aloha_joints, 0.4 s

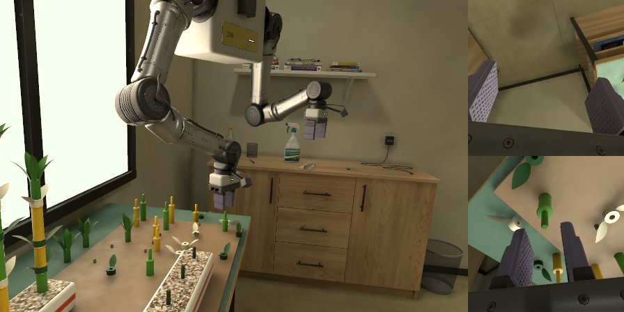R joints 14 36 -91 105 15 -69 87, 151 -140 101, 0 0 -100, -3 -100 0, 32. L joints -16 14 -3 133 14 -115 13, 273 264 309, 0 0 -100, 0 -100 0, 94. Torso joints 652. Base. Camera 758 -923 441, -58 79 -18, 80 60 4
[-0.274, 0.249, -0.051, 2.314, 0.249, -2.008, 0.226, 1.00, 0.248, 0.634, -1.584, 1.828, 0.254, -1.203, 1.518, 0.34, 0.652, 0.000, 0.000, 0.000]

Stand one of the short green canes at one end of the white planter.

[-0.274, 0.249, -0.051, 2.314, 0.249, -2.008, 0.226, 1.00, 0.245, 0.607, -1.578, 1.746, 0.262, -1.150, 1.497, 0.34, 0.652, 0.000, 0.000, 0.000]
